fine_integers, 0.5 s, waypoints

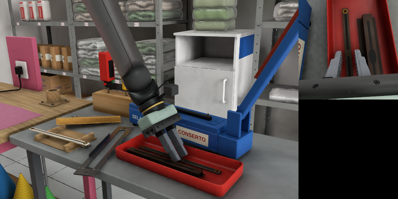R 410 -443 820, -20 -56 -81, -95 30 2, 24. Base. Camera -240 -616 1169, 89 34 -29, 35 -94 -3
41045,-44296,81984,15288,-20730,4762,2386,0,0,0

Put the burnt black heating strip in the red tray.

40978,-44160,87528,15227,-20928,4952,2400,-2,0,-2
